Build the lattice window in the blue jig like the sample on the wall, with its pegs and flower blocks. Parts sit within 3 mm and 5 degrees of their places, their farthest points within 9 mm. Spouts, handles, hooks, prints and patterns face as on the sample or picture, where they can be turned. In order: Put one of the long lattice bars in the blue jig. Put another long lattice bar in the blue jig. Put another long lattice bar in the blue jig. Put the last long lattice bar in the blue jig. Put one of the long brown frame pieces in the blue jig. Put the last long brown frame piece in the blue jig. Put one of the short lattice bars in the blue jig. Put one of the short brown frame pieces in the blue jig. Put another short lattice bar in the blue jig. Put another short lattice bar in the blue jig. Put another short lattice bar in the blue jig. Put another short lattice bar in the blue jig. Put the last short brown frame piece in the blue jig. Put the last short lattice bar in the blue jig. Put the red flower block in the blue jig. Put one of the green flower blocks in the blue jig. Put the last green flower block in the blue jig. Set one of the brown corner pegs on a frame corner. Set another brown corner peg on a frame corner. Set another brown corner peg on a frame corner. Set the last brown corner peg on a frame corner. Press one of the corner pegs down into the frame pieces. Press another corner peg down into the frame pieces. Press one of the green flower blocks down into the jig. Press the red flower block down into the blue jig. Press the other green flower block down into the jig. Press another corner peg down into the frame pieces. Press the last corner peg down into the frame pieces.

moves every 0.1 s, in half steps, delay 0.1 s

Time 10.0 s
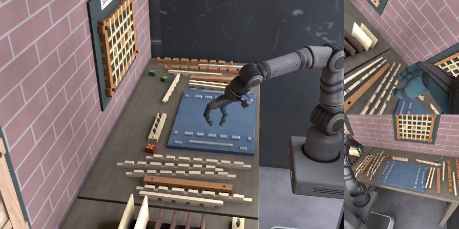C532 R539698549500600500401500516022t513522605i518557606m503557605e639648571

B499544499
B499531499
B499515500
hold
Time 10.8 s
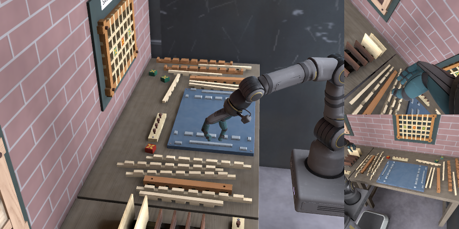C532 R537698532500600500401500516022t513522605i518557606m503557605e637648557

R498504501500502500500
R497508505500506500500
R489518512500514500500
R482528520500524500500
R474540529500534500500
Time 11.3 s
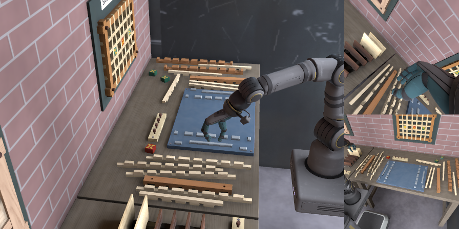C532 R536699533500600500402500520022t513522605i518557606m503557605e636649556

R471550534500542500500
R468556537500546500500
R465558539500548500500
R464558538500550500500
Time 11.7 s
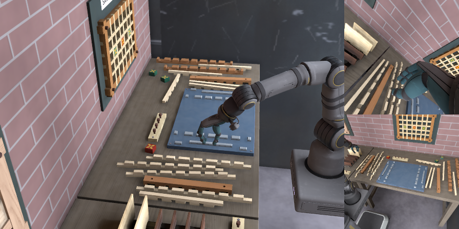C532 R531707538500600500409500541022t513522605i518557606m503557605e629650554

R463560540502550500500
R463560540502550500500
R465560541501550502500
R465560541500550502500
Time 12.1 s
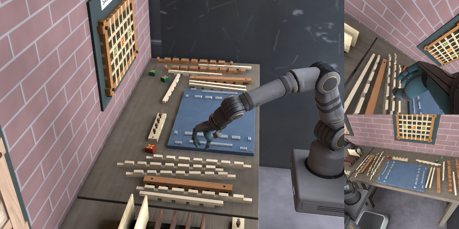C532 R525716544501600500423500564022t513522605i518557606m503557605e620654549

R465560539500550502500
R465560541500550500500
R465560541500550500500
R465558541500550500500
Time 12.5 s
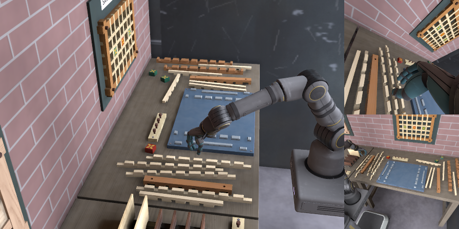C532 R520725550500600500444500583022t513522605i518557606m503557605e610660546

R463558540500550500500
R464558538500550500500
R463560540500550500500
R465560541502550500500
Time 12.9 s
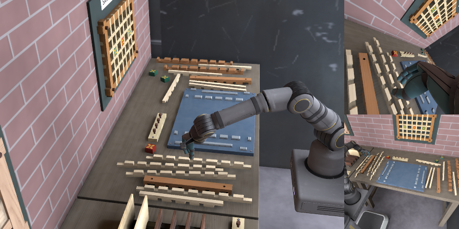C532 R514734556500600500468501595022t513522605i518557606m503557605e599671544

R465560539502550500500
R468554535500546500500
R474548530500538500500
R482534522500528500500
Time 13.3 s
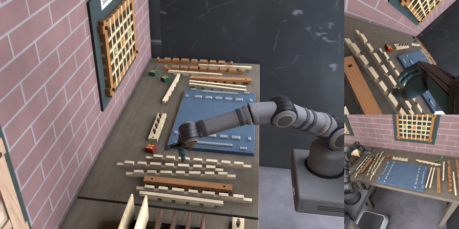C532 R508743562501600500495500600022t513522605i518557606m503557605e588686545

R490522514
R496512507500508502500
R499506504500504502500
hold
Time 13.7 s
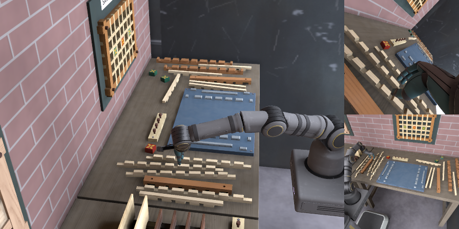C532 R506747564500600500504500600022t513522605i518557606m503557605e586691546

hold
hold
R500508500i500501500m500501500
R500518500
R502536500
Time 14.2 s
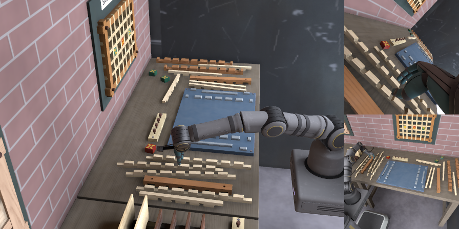C532 R506747564500600500505500600022t513522605i518557606m503557605e586692546

R502550500
R502550500
R502538500
R502522500
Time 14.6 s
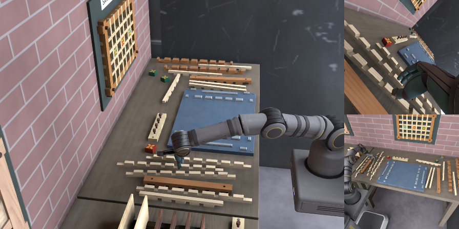C532 R507754564500600500505500600023t513522605i518558606m503557605e585694546

hold
hold
hold
hold
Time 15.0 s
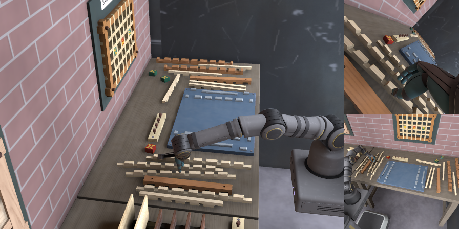C532 R507756564500600500505500600023t513522605i518558606m503557605e585694546

R500512500500500498500
R500524500
R500536500
R500538502t500503500i500496500m500497500
R500532502t500505500i500494500m500495500
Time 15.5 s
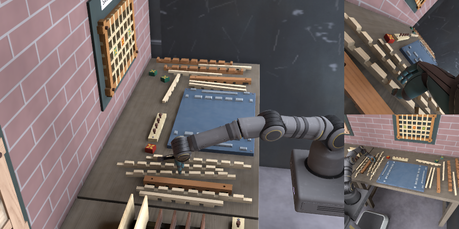C532 R507760564501600500505500600023t513522605i518558606m503557605e584697545

R500524502t500505500i500493500m500495500
Rt500505500i500493500m500495500
Rt500505500i500493500m500495500
Rt500500499i500498499m500495500
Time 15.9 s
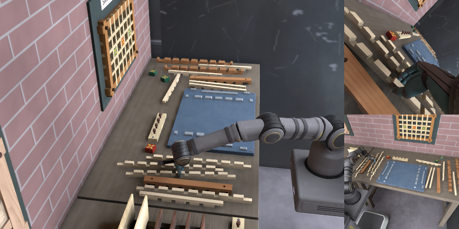C532 R507763565501600500505500600012t513526605i518551606m503552605e584698545

Rt500502500i500496499m500499500
Rt500504498i500496498
Rt501505499
Rm500500499
hold
R502496500
R502486500
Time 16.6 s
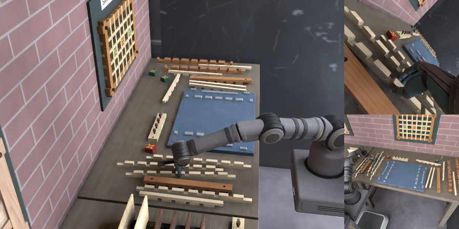C532 R507763565501600500505500600012t513526605i518549606m503551605e584698545

R500466500
R500440500
R503430505
R507436512500496500500
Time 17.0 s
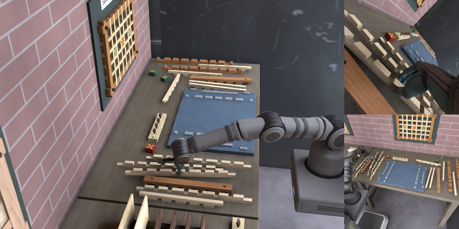C532 R507758564501600500505500600012t513526605i518549606m503551605e585694546

R516454527500490500500
R528474544500482500500
R543488567500472500500
R558496589500462500500
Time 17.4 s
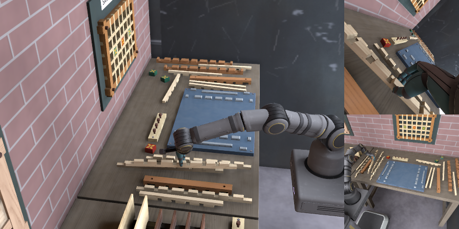C532 R509751569500600500499500600012t513526605i518549606m503551605e589683546

R570498606500456500500
R580500617500452500500
R585502621500448500500
R586504623499448498500
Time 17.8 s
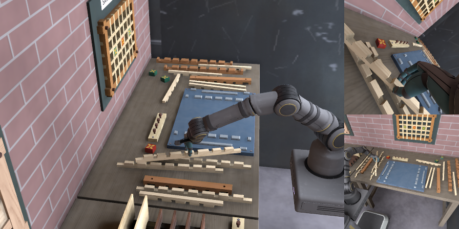C532 R519750586500600500475500597012t513526605i518549606m503551605e600667552

R585504622499446498500
R584502624500446500500
R584502624500446500500
R584502624500448500500
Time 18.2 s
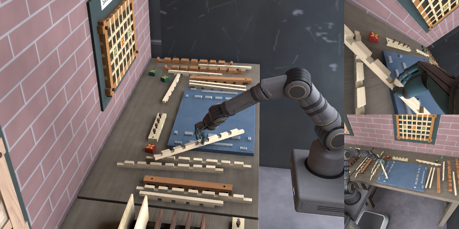C532 R532750605501600500448500586012t513526605i518549606m503551605e610659562

R579502619500450500500
R573500611500452500500
R569498604502456500500
R565498603502458500500e576504608
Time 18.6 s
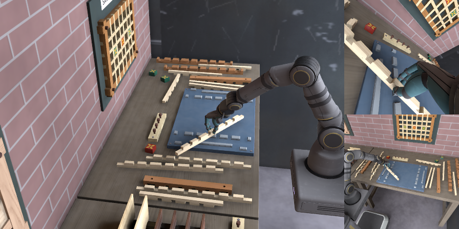C532 R543751622501600499429501571012t513526605i518549606m503551605e616656573

R565498603502460500500e582514607
R566498605500458500500e589526611
R571498611500454502500e603542615
R574496616500450502500
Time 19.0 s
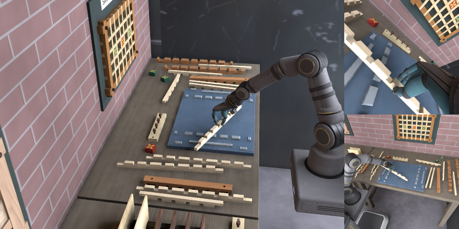C532 R554751639502600500414502551012t513526605i518549606m503551605e631659594

R572494615501452504500
R568498606501456504500
R557512587501464502500
R544524563501474502500
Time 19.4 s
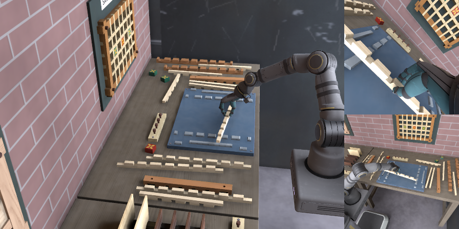C532 R564751657500600500404500527012t513526605i518549606m503551605e645670609

R527526540500484500500
R515522522500492500500
hold
hold
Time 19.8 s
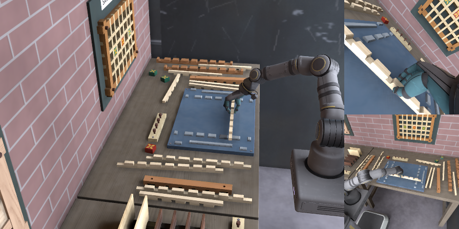C532 R569754663500600500402500518012t513526605i518549606m503551605e648675613

hold
hold
hold
R498502500502500499500
R498502501504500499500
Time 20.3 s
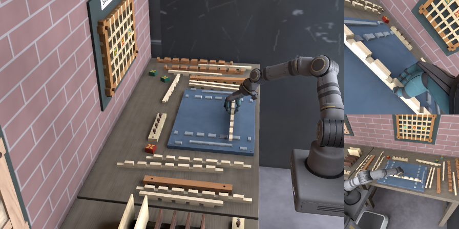C532 R569755664500600500402500518012t513526605i518549606m503551605e648675614

R497502503507502498500
R497502503507502498500
R498502501506502500500
hold
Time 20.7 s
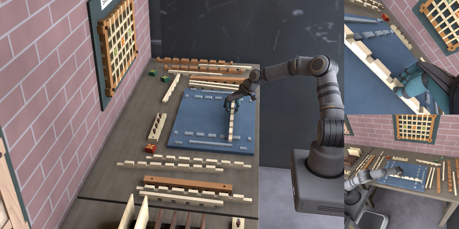C532 R569755664501600504402500519012t513526605i518549606m503551605e647674613

hold
hold
hold
R498502500500502498500
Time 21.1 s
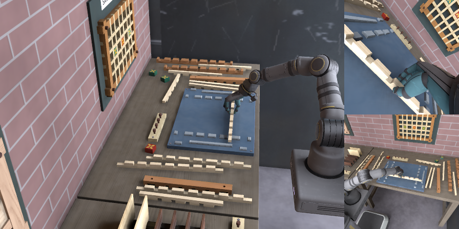C532 R569755664501600505402500519012t513526605i518549606m503551605e647674613

R498506500502502499500
R498508500
R500508500
R500510500
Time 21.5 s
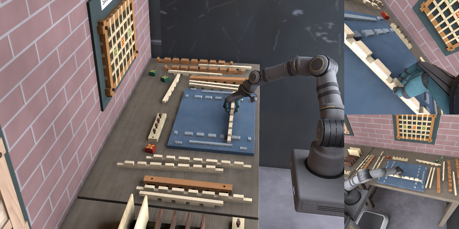C532 R568756664501600506402500520012t513526605i518549606m503551605e646674613

R500514500
R500514500
R500512500
hold
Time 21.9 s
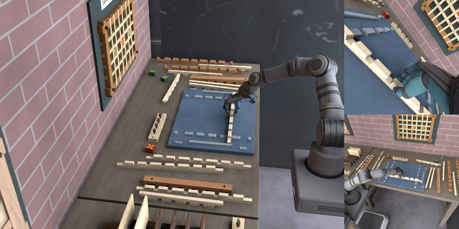C532 R568758664501600506402500520012t513526605i518549606m503551605e646675613

hold
hold
hold
hold
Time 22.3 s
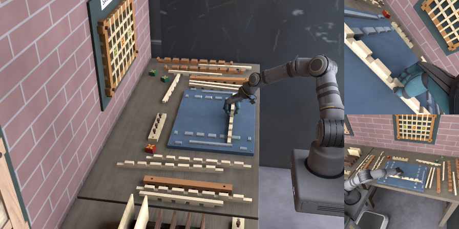C532 R568758664501600506402500520012t513526605i518549606m503551605e646675613

hold
Rt500502500i500498500
Rt500501500i500499500
Rt500499500i500501500m500501500
R500502500t500498500i500502500m500502500
Rt500498500i500503500m500503500
Rt500497500i500503500m500504500
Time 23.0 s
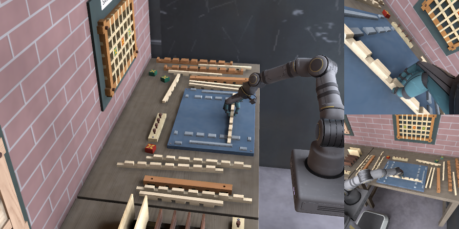C532 R568758664501600506402500520016t513524605i518551606m503552605e646675613

Ri500505499
Rt500499499
hold
Ri499501500
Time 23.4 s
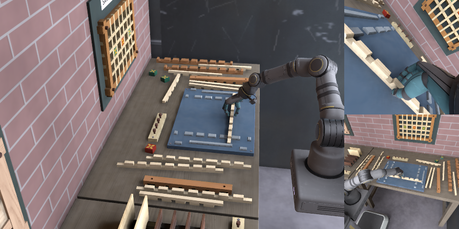C532 R569759664501600506402500520021t513522604i518556605m503555605e646675613

Rt500501500
R500500500
R500494500
R500486500
R499470498500502500500
R495454495500504500500
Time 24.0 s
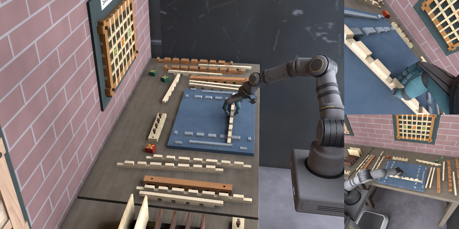C532 R569757664501600506402500520020t513523604i517556605m503555605e646674613

R488450483500510500500
R480462466498520500500
R469478445498530500500
R458492428498540500500
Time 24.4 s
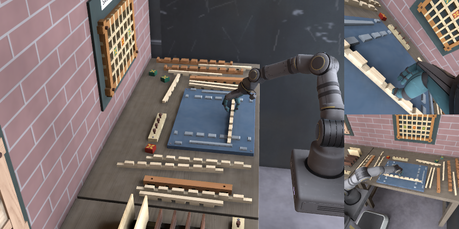C532 R567751662502600506403500525020t513523604i517556605m503555605e645670609

R451498415498546500500
R448500411500550502500
R446498410500552502500
R446496410500552502500
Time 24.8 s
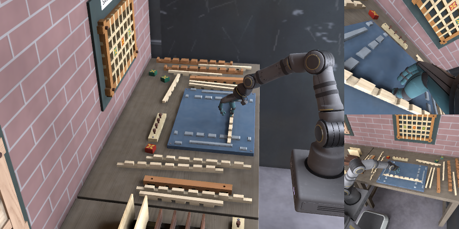C532 R560750648504600504413501549020t513523604i517556605m503555605e630658593

R446494410499552504500e419478387
R445494408499552504500e427488389
R445496408499552504500e436498395
R443496407500552502500
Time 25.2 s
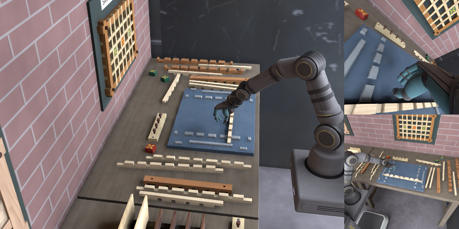C532 R552750634503600501430501571020t513523604i517556605m503555605e618656575

R443496407501554502500
R444496405501554502500
R445498406501554502500
R446498404501552502500
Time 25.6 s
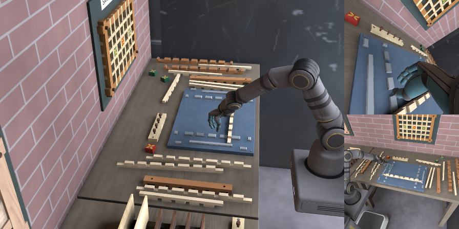C532 R543750619503600500453501588020t513523604i517556605m503555605e611658562

R446500404501552502500
R444502403500552502500
R445510406500552502500
R445524406500552502500
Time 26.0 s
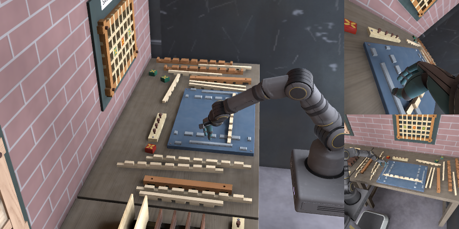C532 R535749604502600500480500598020t513523604i517556605m503555605e604663553

R449536409500550502500
R453540416500546502500
R464534431500538502500
R475522452500526502500
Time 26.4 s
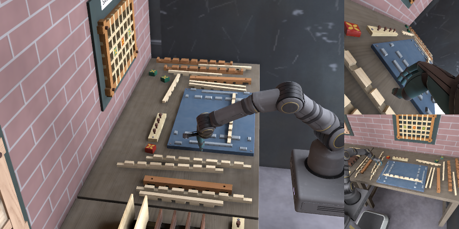C532 R528754591501600500504500600020t513523604i517556605m503555605e597671548

R485512471
R493504488500506500500
hold
hold
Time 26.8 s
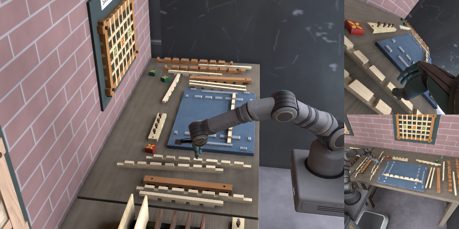C532 R525756585500600500515500599020t513523604i517556605m503555605e594676546

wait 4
R500502502
hold
hold
R502512500
R502524499
R502534499
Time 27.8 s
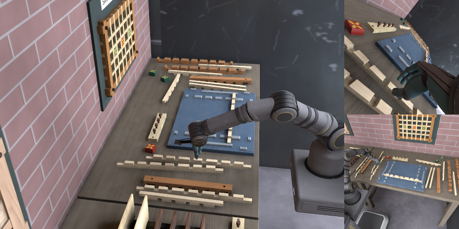C532 R525757585500600500515500599020t513523604i517556605m503555605e593677546

R502538499t500502500i500498500m500498500
R502532500t500505500i500496500m500496500
R500524500i500496500m500496500
Rt500504500i500496500m500496500
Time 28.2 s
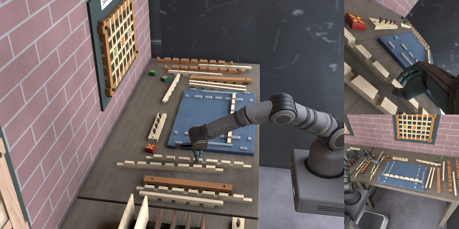C532 R525762585500600500515500599017t513524604i517554605m503554605e592679546

Rt500504500i500496500m500495500
Rt500499500i500497500m500501500
Rt500503499i500499500m500500499
hold
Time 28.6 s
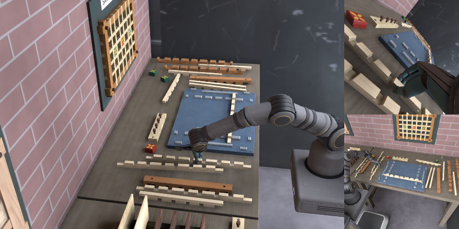C532 R525763585500600500515500599013t513526605i517551606m503551605e592680546

Rt500506499i500499500m500498500
Rt500504499i500498499
R501492502
R501478502
R502452500
R500428500
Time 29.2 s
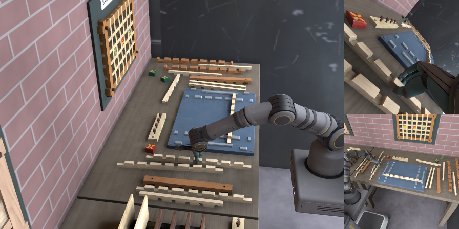C532 R525762585500600500515500599012t512527605i518551605m503551606e592679546

R500418502
R500420506500498500500
R504440516500492500500
R508464527500486500500
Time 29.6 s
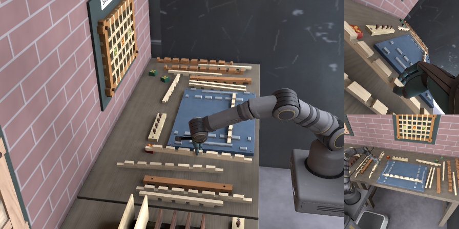C532 R525751585500600500515500599012t512527605i518551605m503551606e595674546

R513484547500476500500
R515494564500466500500
R519498579500458500500
R521500590502452500500
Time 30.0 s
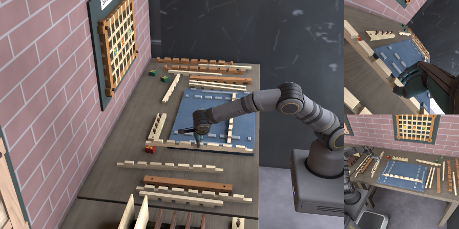C532 R527746592500600500501500600012t513527605i518551605m503551606e600668550

R523500595502450500500
R525500597500448500500
R524500599500448500500
R524500599500446500500
